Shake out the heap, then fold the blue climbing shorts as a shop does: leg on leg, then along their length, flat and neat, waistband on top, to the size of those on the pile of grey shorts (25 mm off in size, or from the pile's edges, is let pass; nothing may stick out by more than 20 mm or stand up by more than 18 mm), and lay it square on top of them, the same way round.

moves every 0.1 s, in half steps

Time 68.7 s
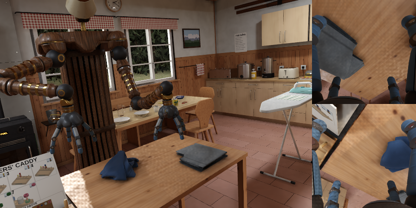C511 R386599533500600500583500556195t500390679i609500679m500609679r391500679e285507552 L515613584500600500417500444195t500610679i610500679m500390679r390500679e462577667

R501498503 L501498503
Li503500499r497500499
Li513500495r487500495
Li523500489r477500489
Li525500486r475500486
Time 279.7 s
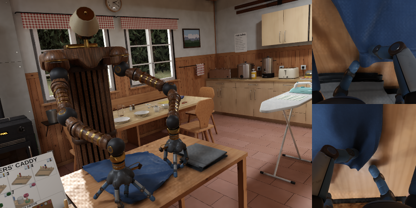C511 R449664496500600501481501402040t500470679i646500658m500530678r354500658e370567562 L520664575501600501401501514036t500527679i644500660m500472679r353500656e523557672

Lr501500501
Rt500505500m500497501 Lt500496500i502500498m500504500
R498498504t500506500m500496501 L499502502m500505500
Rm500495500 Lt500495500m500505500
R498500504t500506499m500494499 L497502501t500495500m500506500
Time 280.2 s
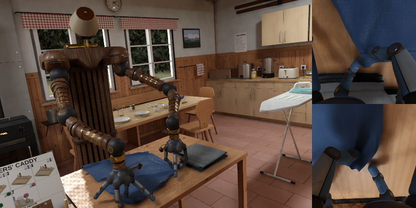C511 R449664496500600501481501402032t500475679i646500658m500527679r354500658e371566562 L520664575501600501401501514028t500524679i643500660m500476679r352500656e523557672

Rt500506499m500494499 Lt500495500m500506500
Rm500495500 Lt500495500m500506500
Rt500505500m500495500 Lt500495500m500506500
Rt500504500m500495500 Lt500495500m500506500
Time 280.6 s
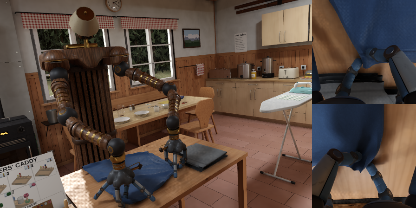C511 R449664496500600501481501402020t500481679i646500658m500521679r354500658e371567562 L520664575501600501401501514017t500518679i643500660m500482680r352500655e523557672

Rt500504500m500495500 Lt500494499m500506499
Rt500505500m500495500 Lt500494499m500507499
Rm500495500 Lt500494499m500507499
Rt500505500m500494500 Lt500495500
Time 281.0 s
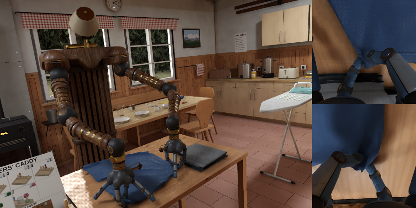C511 R449664496500600501481501402009t500486679i646500658m500515679r354500658e371567562 L520664575501600501401500514005t500513679i643500660m500488679r352500655e523557672

Rt500505500m500494500 Lt500495500m500506500
Rt500505500m500494500 Lt500494499m500507501
Rt500505499m500493499 Lt500499499m500508500
Rt500506500m500492501 Lt500494497m500510497
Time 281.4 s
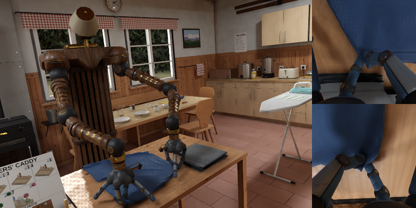C511 R449664497500600501481501402001t500490680i646500658m500511681r354500658e371567562 L520664575501600501401500514001t500511681i643500660m500491683r352500656e523557672

Rt500507500m500491500 Lt500481489i501500499m500527482r507500506
R496498503t500506497m500490496 Lt500469480i497500502m500541466
Rt500521487i495500504m500468482r505500504 Lt500463473i493500505m500549455r507500506
Rt500532476i493500506m500451465r507500506 Li492500506r507500506
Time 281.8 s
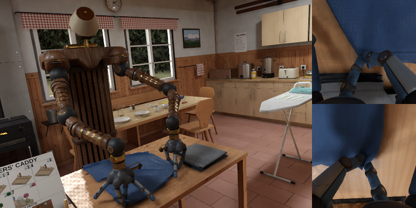C511 R449664496500600501481501402000t500490682i645500658m500509683r355500658e371566562 L520664575501600501401500514000t500510680i637500665m500491682r353500657e523557672

Rt500538471i492500506m500443455r508500506 Lt500466474i495500504r507500506
Ri492500506m501444454r508500506 Li498500501
Ri492500506r508500506 Lr507500506
Ri492500505r508500505 Li499500500
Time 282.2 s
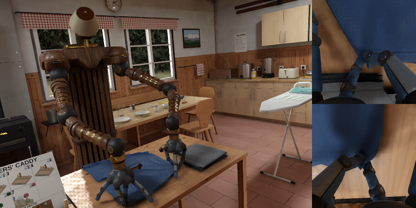C511 R449663496500600501481501402000t500489682i635500666m499507683r365500666e371566562 L520664575501600501401501514000t500510680i627500672m500491682r354500657e523557672

Ri492500505r508500505
Ri492500505r508500505 Lr507500506
Ri492500505r508500505
R496498505i491500505r509500505 L498500499
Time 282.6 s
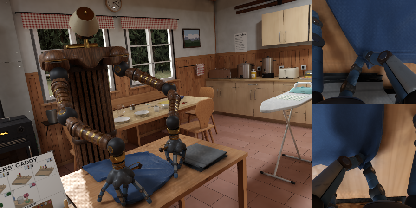C511 R449663496500600501481501402000t500489682i626500672m499507683r374500672e371566562 L520664575501600501401501514000t500510680i623500675m500491682r354500657e523557672

R495490506i491500504r509500504 L497494501496500500500
R493480510i493500503r507500503 L496488503r508500506
R492468512i495500502r505500502 L493480506r508500506
R490460513 L492474507497500501500r508500506
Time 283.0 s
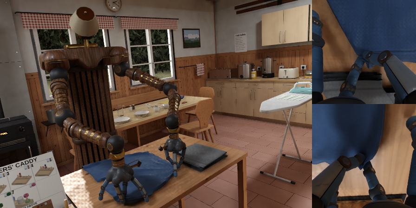C511 R448660498500600500481500402000t500489682i617500676m500507683r383500676e366568561 L520662575501600500401501514000t500510680i623500675m500491682r361500663e524556674

R489458515 L491472509497500501500r508500506
R488460516500500500500 L491474509r508500505
R488462516 L491476509r508500505
R487462518 L491476509499502502500r508500505e505488503
